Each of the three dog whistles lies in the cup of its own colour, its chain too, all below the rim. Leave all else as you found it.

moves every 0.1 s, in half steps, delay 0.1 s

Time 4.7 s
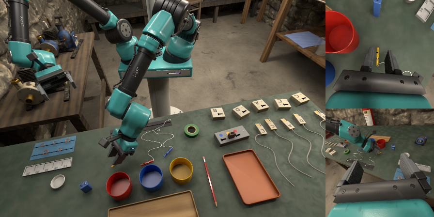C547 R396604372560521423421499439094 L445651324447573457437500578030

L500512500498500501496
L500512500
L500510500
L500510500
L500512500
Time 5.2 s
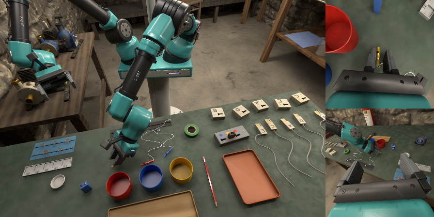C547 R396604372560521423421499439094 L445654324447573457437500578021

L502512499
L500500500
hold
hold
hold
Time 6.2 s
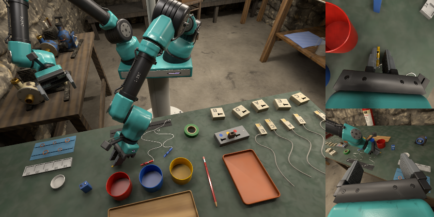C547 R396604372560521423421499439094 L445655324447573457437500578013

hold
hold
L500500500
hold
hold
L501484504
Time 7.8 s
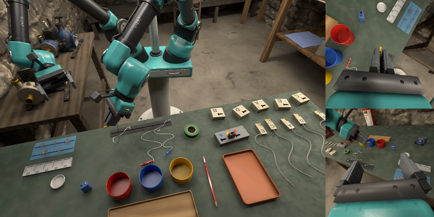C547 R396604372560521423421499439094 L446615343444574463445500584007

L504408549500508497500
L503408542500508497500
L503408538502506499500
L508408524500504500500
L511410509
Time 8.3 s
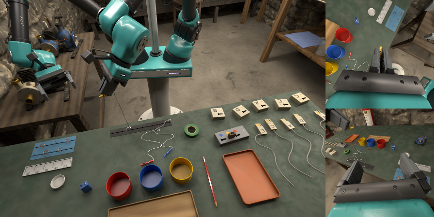C547 R396604372560521423421499439094 L447590355443576468450500587007

L519416491
L526420478
L535430467501496502500
L542440459501494502500
L551452451498492501500
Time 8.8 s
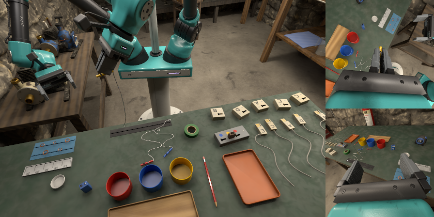C547 R396604372560521423421499439094 L454569351443575467449499586007

L556462444498490501500
L564474438498488501500
L568482433498488501500
L572488430500486503500
L571496431500486503500
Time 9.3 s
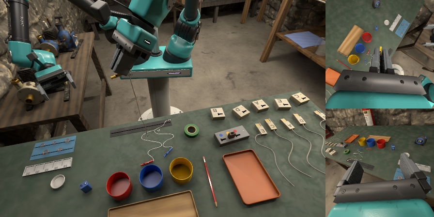C547 R396604372560521423421499439094 L471561335446574461441500581007

L574500431497486502500
L572500432497486502500
L567500436498486501500
L561500441498486501500
L555498447498488501500
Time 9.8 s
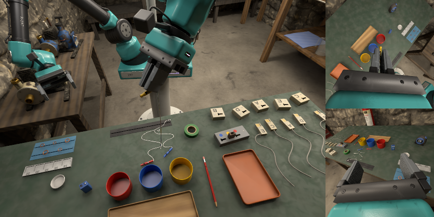C547 R396604372560521423421499439094 L491560318450573453431499573007

L549500455498490501500
L538500464498490501500
L530500470498492501500
L522500479497494500500
L515500484
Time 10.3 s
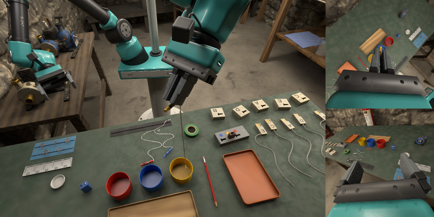C547 R396604372560521423421499439094 L502560307453572448425499567007

hold
L503502498
hold
hold
hold
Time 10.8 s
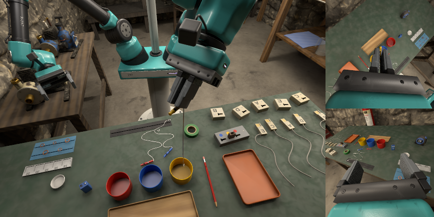C547 R396604372560521423421499439094 L504560306454571447425500566007

hold
hold
hold
hold
hold
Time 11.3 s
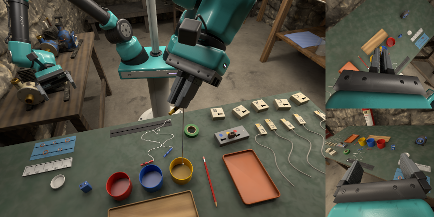C547 R396604372560521423421499439094 L504560306454571447425500566007

hold
hold
hold
hold
L500512500
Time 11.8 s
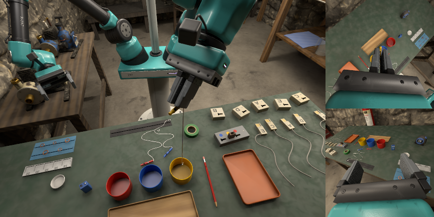C547 R396604372560521423421499439094 L504560306454571447425500566007

L500528500
L500544500
L500554500
L500566500
L498576501502500499500
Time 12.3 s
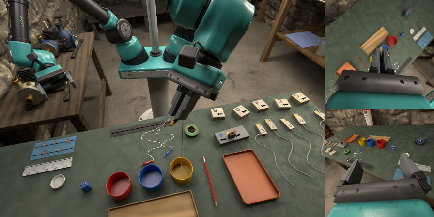C547 R396604372560521423421499439094 L504571306454571447425500566007

L498588501505500496500
L500596500510500493500
L501600502513500488500
L501600504517500485500
L503598508517500483500
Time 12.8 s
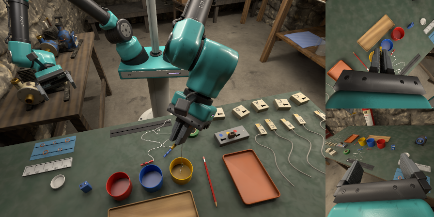C547 R396604372560521423421499439094 L504595306459578453425500566007

L507600512517500483500
L508596514518500484500
L508594514517500485500
L505588511513500488500
L504576509510500490500
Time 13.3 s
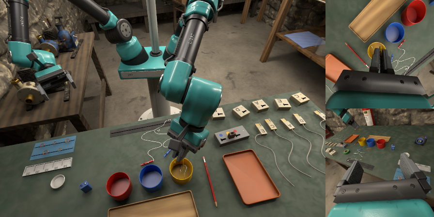C547 R396604372560521423421499439094 L505622310470590467425499566007

L504562505507500492500
L502550503504500495500
L501536502
L498524501
L500514500
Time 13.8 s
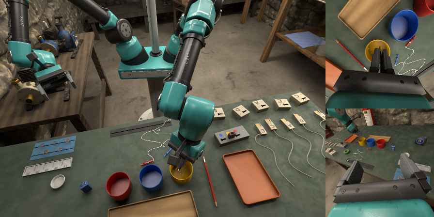C547 R396604372560521423421499439094 L506636311475592471425500566007

hold
hold
hold
hold
hold
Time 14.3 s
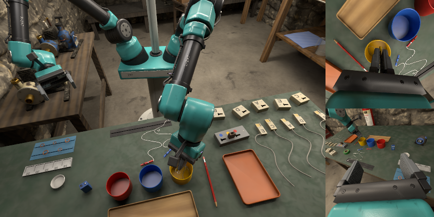C547 R396604372560521423421499439094 L506637311475592471425500566007

hold
hold
hold
hold
hold
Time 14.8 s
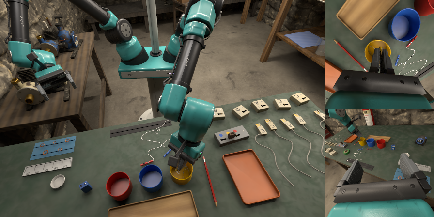C547 R396604372560521423421499439094 L506637311475592471425500566007

hold
hold
hold
hold
hold
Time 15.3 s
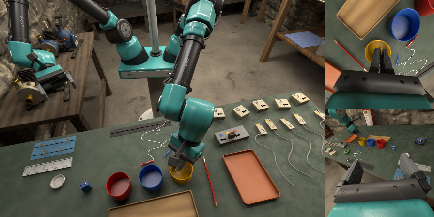C547 R396604372560521423421499439094 L506637311475592471425500566007

hold
hold
L500510500
L500520500
L500532500
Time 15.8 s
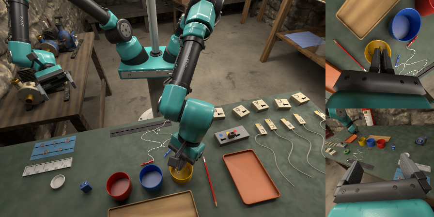C547 R396604372560521423421499439094 L506638311475592471425500566007

L500538500
L500544500
L500538500
L500530500
L500522500500500500510
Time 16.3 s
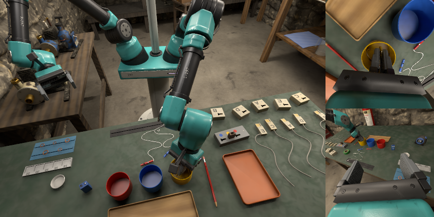C547 R396604372560521423421499439094 L506648311475592471425500566007

L500512500500500500508
L500504500
hold
hold
hold
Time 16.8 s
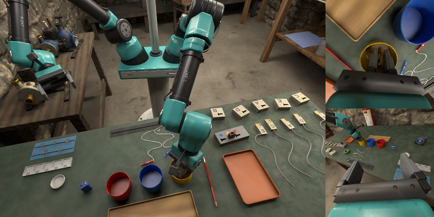C547 R396604372560521423421499439094 L506651311475592471425500566015

hold
L500486500
L498470501
L492452503500502500500
L485444506498504501500
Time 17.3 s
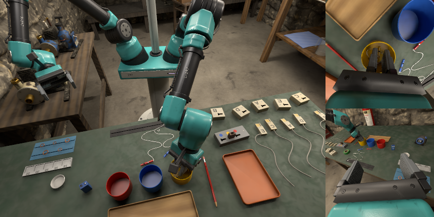C547 R396604372560521423421499439094 L506646311475592471425500566015

L466442515496512508500
L449452525492522513504
L435470530489526515500
L430488534490526517504
L432504532490528517500
